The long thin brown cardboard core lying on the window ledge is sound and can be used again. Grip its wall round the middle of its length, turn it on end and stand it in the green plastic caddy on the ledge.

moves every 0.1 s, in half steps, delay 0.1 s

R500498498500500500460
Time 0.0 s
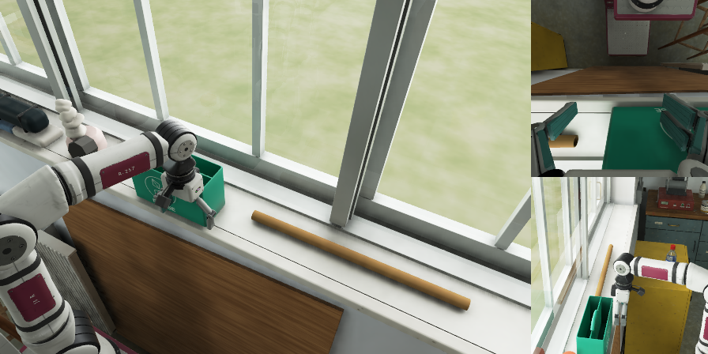C545 R457697410500600500412500548120e393633349

R511498491500496500460
R528496483500490498460
R545496476500480496470
R555494471502470496500
R561494474502466496500
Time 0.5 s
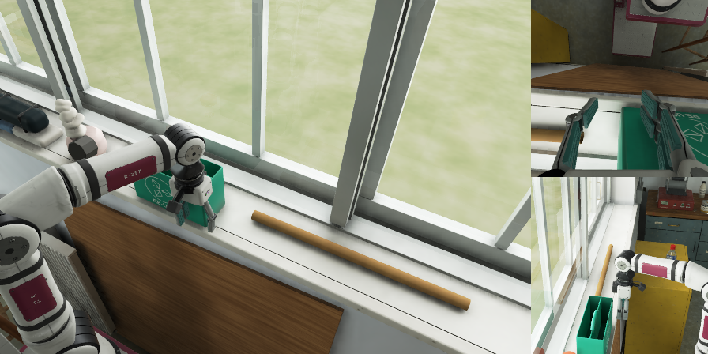C545 R464697406501600500407501537068e395633349

R561494478501464494500
R562494482501464494500
R562494482503464494500
R562494486503464494500
R560494488501464494500
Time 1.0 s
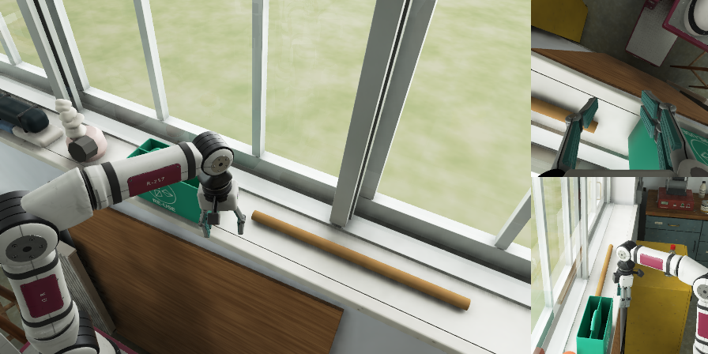C545 R483696400505600504400505500068e404634352

R561494492501464494500
R563494492503464494500
R561494494503464494500
R561496496503464492500
R562496500503464492500
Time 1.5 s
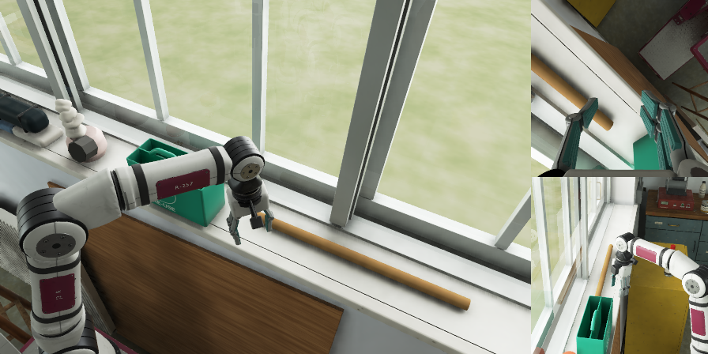C545 R500695398508599508407510466068e415637356

R560496502501464494500
R560498504501464494500
R560498504503464494500
R560498506503464494500
R561500508503464494500
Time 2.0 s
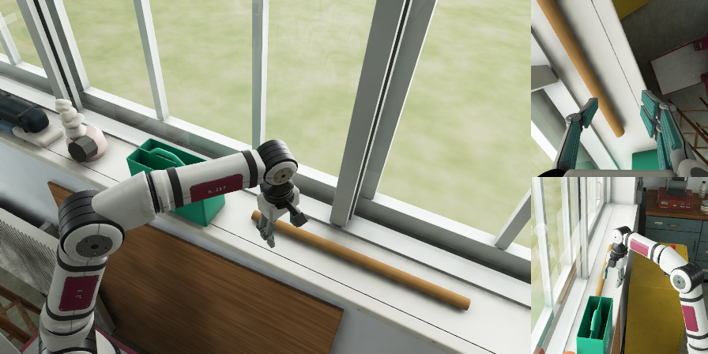C545 R517695400509599512424515436068e430642360

R559502512503464494500
R557504514503464494500
R551504515501468494500
R541504514501474494500
R529502511502482496500
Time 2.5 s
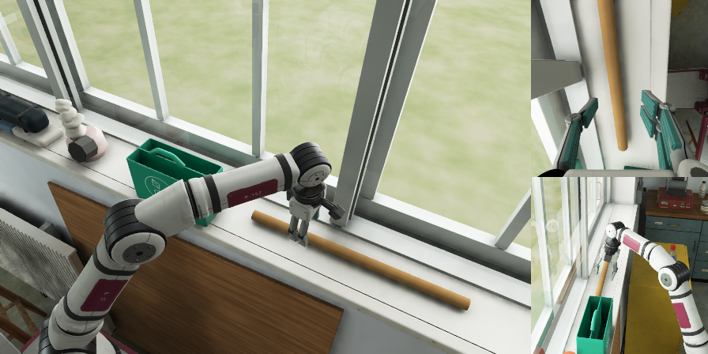C545 R532696404509598517449519416068e445651363

R517500508502488498500
R510500505500492498500
R502498502500498498500
hold
hold
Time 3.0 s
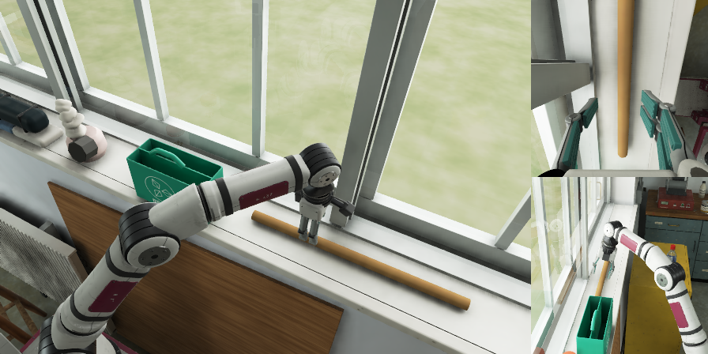C545 R535697405509598518454520413068e448653363

hold
hold
R498496500
R496494500
R496494500
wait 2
R517500490498500498500
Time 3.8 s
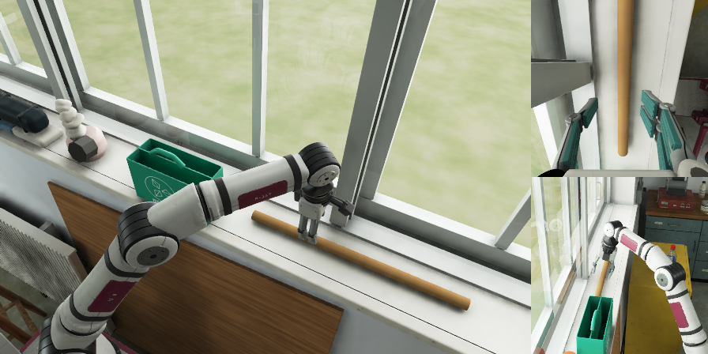C545 R535696405509598518454520414068e448653363

R540504478498500496500
R557514470497502494500
R568522465497502492500
R568530465497502492500
R564536464497502492500
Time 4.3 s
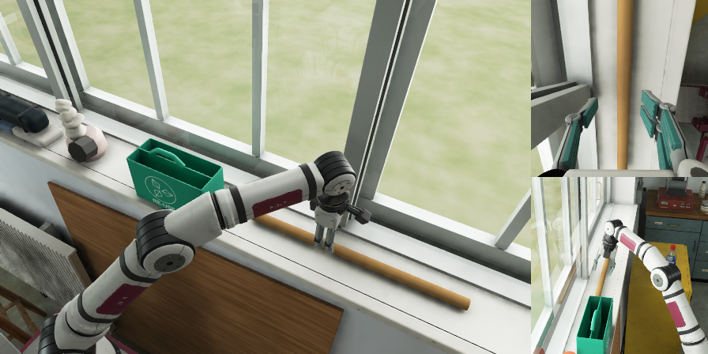C545 R549701398514598515454520413068e459662363

R549536473497502494500
R530532483498502496500
R515524493
R504514496
R498506500
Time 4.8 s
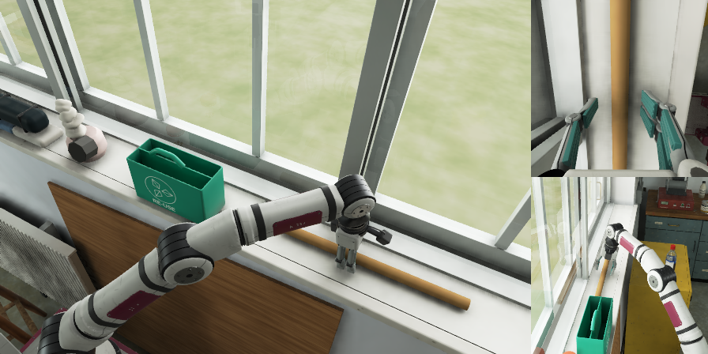C545 R559710392518598513454520414068e464667362

hold
hold
R498496500
R498496500500500498460
R498498500500500498460
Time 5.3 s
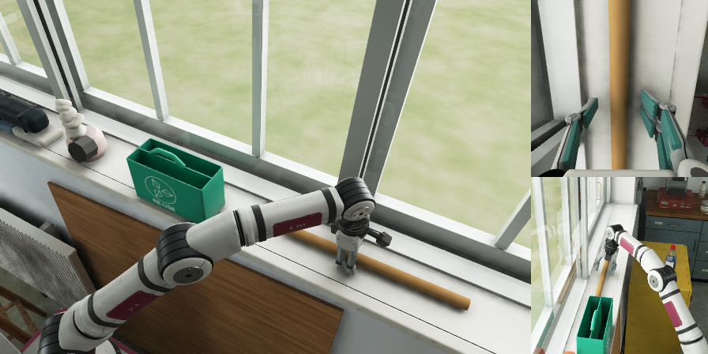C545 R559711392518597513454520414068e464666362

R498498500500500500460
R498498500500500500460
R498496500500500500471
hold
hold
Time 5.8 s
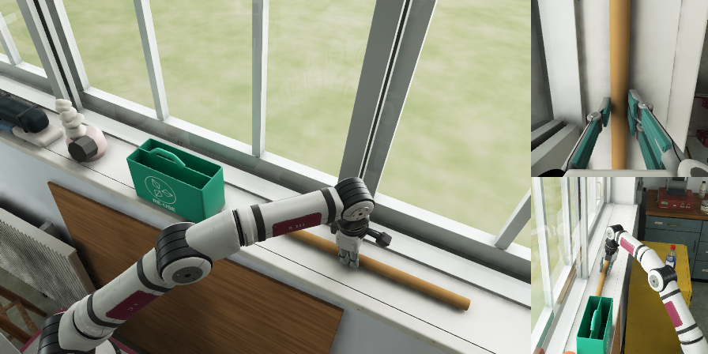C545 R559711392518597513454520414026e463666362

hold
R494474499498500496500
R492448499499500492500
R484420500497500486500
R480402502496500480500
R473392505496500476500
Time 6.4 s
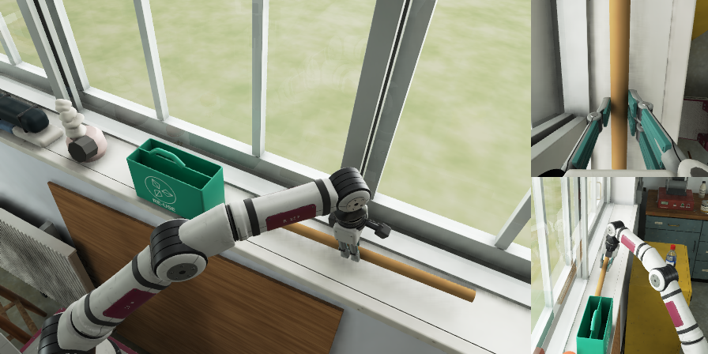C545 R557701392524596512455522413026e460662362

R471392505496498476500
R467394505495498473500
R465396507495498473500
R459398510495498473500
R457402510495498473500
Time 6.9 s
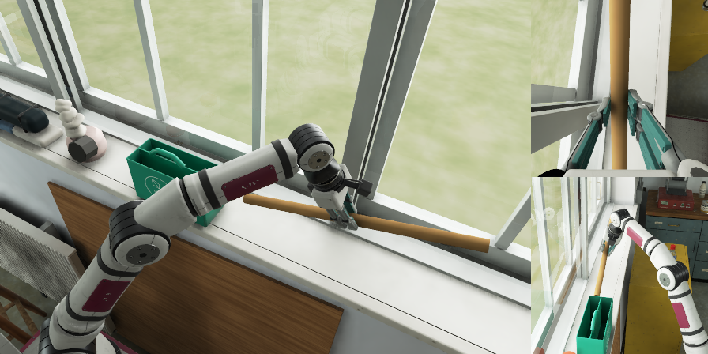C545 R549670394548587508464529411026e440647362

R453400511495496471500
R450404513495496471500
R448408515495496471500
R444410517495496471500
R438412518495494473500
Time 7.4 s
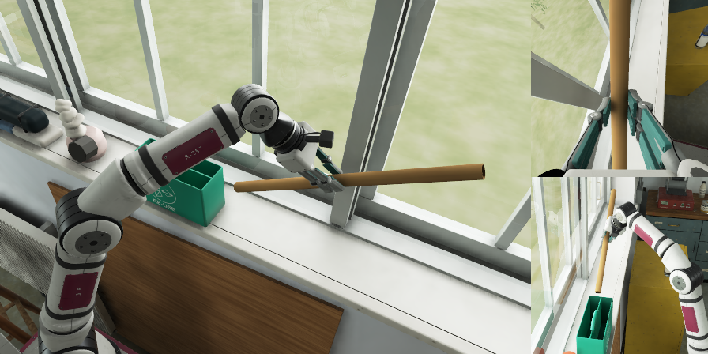C545 R536644398570571507475532409026e419638359

R434416519493494473500
R432418521493494471500
R429424523493492471500
R425428525493492471500
R421430526493492471500
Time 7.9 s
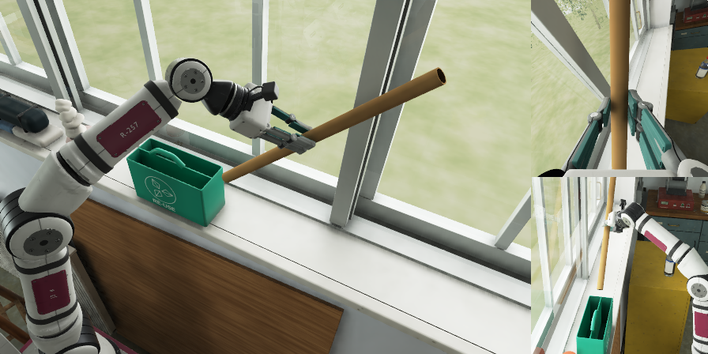C545 R517623405586550508490531405026e401634353

R419436526491492471500
R415442528491492471500
R410448531491492471500
R410454531489490471500
R408460533489490471500
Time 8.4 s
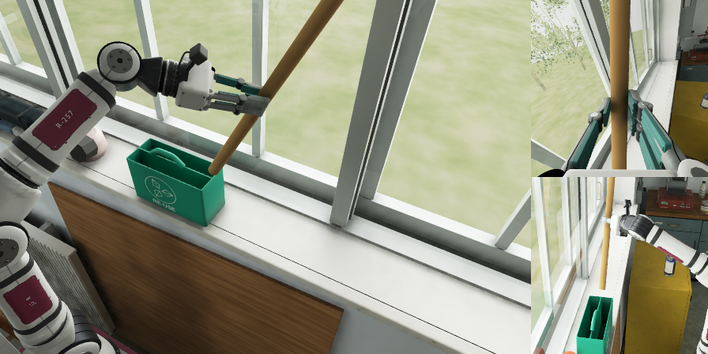C545 R494607413596525512506523403026e387634343

R406466533489490471500
R404472533487490471500
R404478533487490473500e454508475
R419486528488490477500
R435492524490492481500
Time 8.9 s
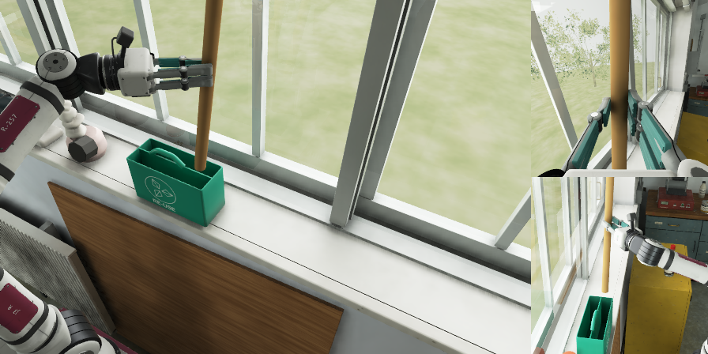C545 R468599422598500520520508402026e375635336

R456496516493494487500
R473498509497498494500
R488496503498498496500
hold
R502498498500500500500
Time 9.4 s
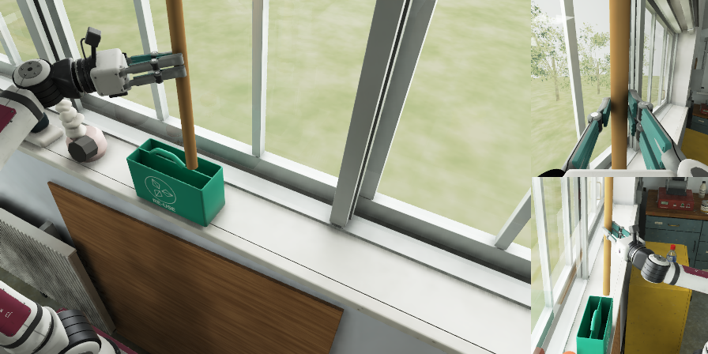C545 R459599426597492524524501403026e372636334

R502498500
hold
R500500498
R502514498
R504532498
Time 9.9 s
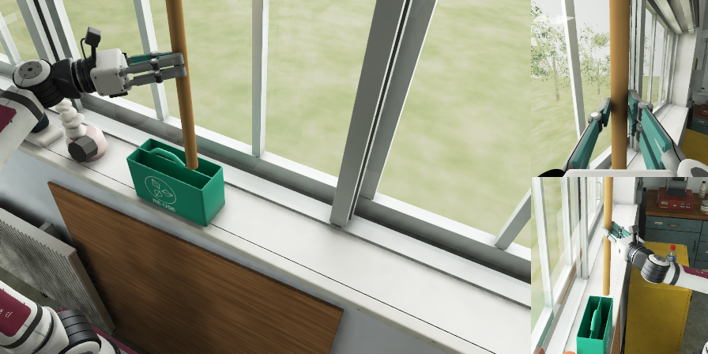C545 R459599426597492523524501403026e372636334

R504556498
R502574498
R502584498
R506594497
R509596493
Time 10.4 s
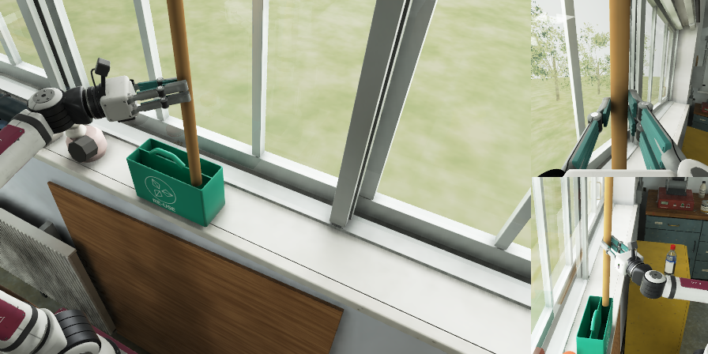C545 R460619426597491524524501403026e366638330

R511596491e497502494
R511580493e511498493
R506566497e516496498
R502550500e512498501
R502532500e514496501
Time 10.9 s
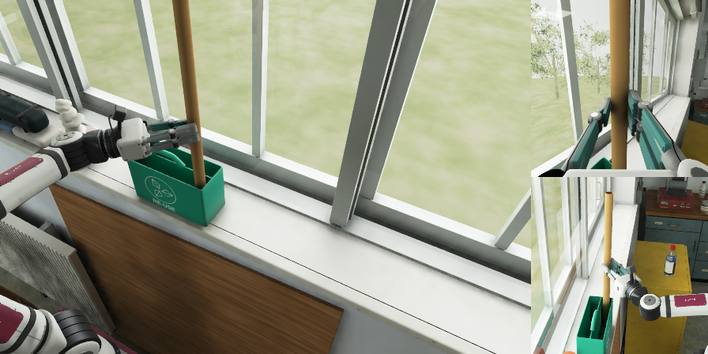C545 R461642424597492524524501403026e368638329

R502518498e512496499
R500510498
R500504498
hold
hold
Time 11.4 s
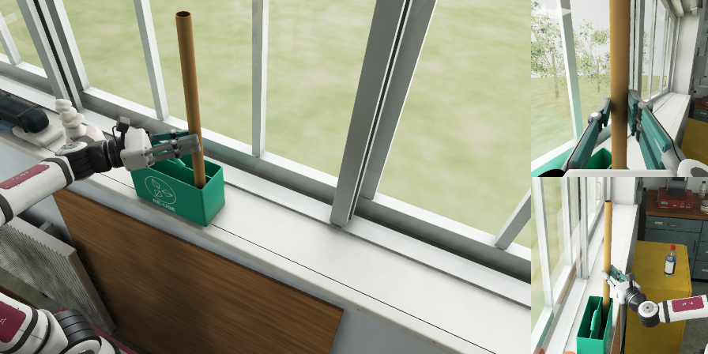C545 R461646424597492523524501403026e369637329

hold
R500498500500500500540
R500498500500500500540
R502498500500500500540
R502498498500500500525
